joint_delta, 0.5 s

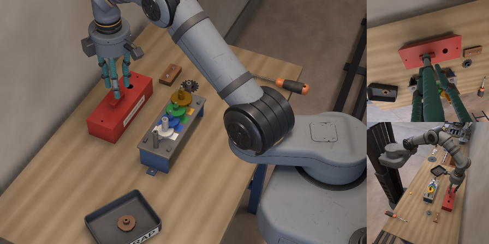R joints -21 42 52 68 -20 71 -70, 640 -116 125, -1 0 -100, 49 -87 0, 41. Torso joints 802. Base. Camera 70 694 1059, 28 -61 -74, -91 -42 0

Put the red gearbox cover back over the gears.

R495508502507508484501500 B500500500
